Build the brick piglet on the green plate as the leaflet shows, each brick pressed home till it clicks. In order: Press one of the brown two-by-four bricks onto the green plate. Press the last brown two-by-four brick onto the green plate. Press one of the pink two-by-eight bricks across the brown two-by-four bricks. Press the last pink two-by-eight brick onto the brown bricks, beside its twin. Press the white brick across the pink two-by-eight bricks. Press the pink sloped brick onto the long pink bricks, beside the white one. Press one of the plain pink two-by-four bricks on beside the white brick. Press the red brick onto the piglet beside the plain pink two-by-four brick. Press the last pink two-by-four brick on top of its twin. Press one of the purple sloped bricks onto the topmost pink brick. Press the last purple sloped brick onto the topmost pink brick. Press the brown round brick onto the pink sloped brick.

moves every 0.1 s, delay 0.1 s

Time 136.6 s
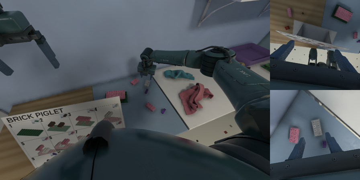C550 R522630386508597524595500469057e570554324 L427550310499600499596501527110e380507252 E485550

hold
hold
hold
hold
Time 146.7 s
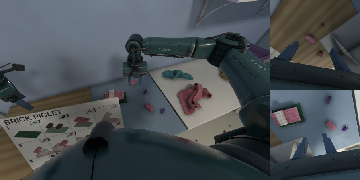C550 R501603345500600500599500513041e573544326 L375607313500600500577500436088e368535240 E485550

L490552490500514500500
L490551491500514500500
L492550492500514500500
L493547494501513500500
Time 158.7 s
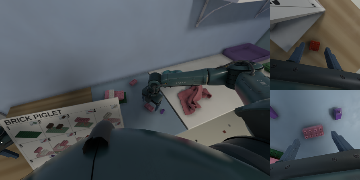C550 R525642336500600500572500430088e592561315 L370642273518597481429499429055e366547221 E485550

L500500500
R500501501
R500505502
R500510503
R500516503
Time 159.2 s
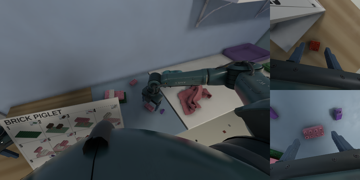C550 R525643336500600500572500430088e591562315 L370642273518597481429499429055e366547221 E485550

R500519503
R500517501
R500511501
R500505500
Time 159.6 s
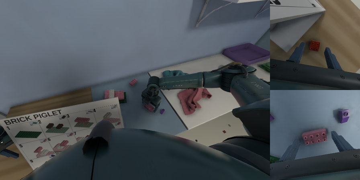C550 R525650337500600500572500430088e589565315 L370642273518597481429499429055e366547221 E485550

hold
R500500500
R500500500500500500460
R500500500500500500460
R500500500500500500460
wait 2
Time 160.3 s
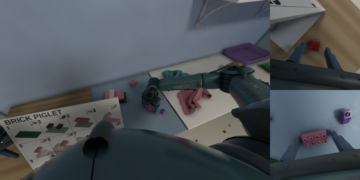C550 R525651337500600500572500430088e589565315 L370642273518597481429499429055e366547221 E485550

hold
R500500500500500500460
R500500500500500500460
R500500500500500500490
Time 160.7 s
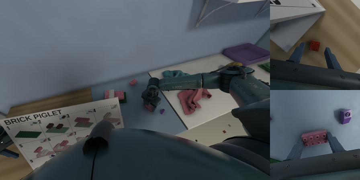C550 R525651337500600500572500430063e589565315 L370642273518597481429499429055e366547221 E485550

R500500500500500500490
R500499500500500500490
R499493501500501500500
R496485502500503500500
R486477505500507500500
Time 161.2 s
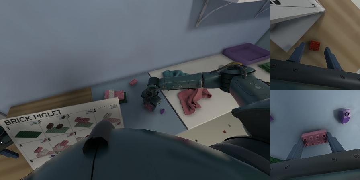C550 R524648338500600500570500429063e589564316 L370642273518597481429499429055e366547221 E485550

R474474509500511500500
R463475513500513500500
R458479515500514500500
R455482516500515500500
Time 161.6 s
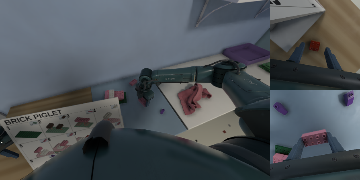C550 R510638343500600500556500417063e578563321 L370642273518597481429499429055e366547221 E485550

R454485516500515500500e456497513
R454486516500515500500 Le499496503
R454487517501515500500
R454488517501514501500
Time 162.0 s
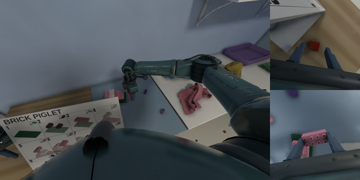C550 R490631350501600500536500407063e559561325 L370641273518597481429499429055e366545222 E485550

R453490517500514501500
R455494516500514500500
R460499514501513500500
R474507510501509500500
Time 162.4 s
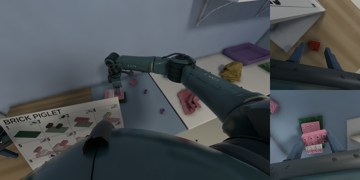C550 R471628357500600499516499401063e536560323 L370641273518597481429499429055e366545222 E485550

R489512505501506501500
R498510502
R500504501
hold
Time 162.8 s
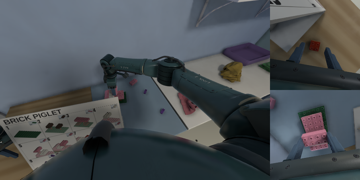C550 R468632358500600500511500401063e532562322 L370641273518597481429499429055e366545222 E485550

hold
hold
R503500500
R505500500500499499500
R506500500
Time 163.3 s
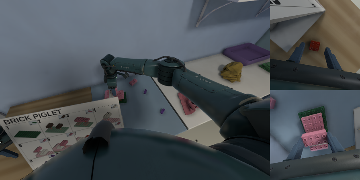C550 R469632358500600500512500401063e533562322 L370641273518597481429499429055e366545222 E485550

R505500499500499500500
hold
R501500500
hold
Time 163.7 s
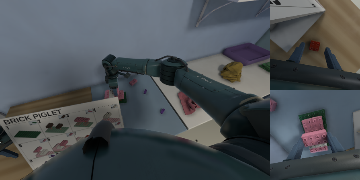C550 R470632358500600500512500401063e534562322 L370641273518597481429499429055e366545222 E485550

hold
R500503500
R500506500
R500509500
R499509500
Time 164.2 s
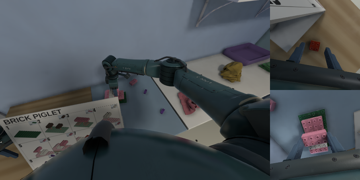C550 R470634358500600500512500401063e534563322 L370641273518597481429499429055e366545222 E485550

R499509500
R499509500
R499507500
R499505500
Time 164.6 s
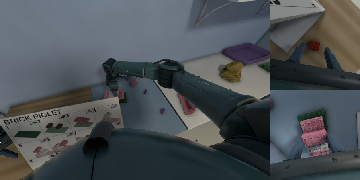C550 R470638358500600500512500401063e532564321 L370641273518597481429499429055e366545222 E485550

R500503501
R500504501
R500506500
R500510500
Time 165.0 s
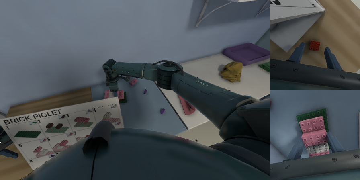C550 R469639358500600500512500401063e531565320 L370641273518597481429499429055e366545222 E485550

R500515500
R500518500
R501516500
R501515499
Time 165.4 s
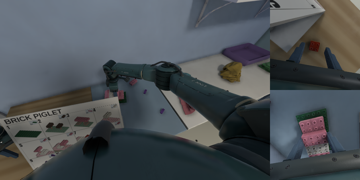C550 R469640359500600500513500401063e530565321 L370641274518597482429500429055e366545223 E485550

R501510499
R501504499
R501503499
hold
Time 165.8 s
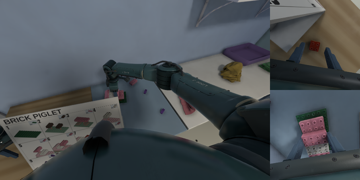C550 R470639358500600500512500401063e531565320 L370641273518597481429499429055e366545222 E485550

hold
hold
R500503500500500500510 L500505500
R500501500 L499511499
R500492500 L499517499
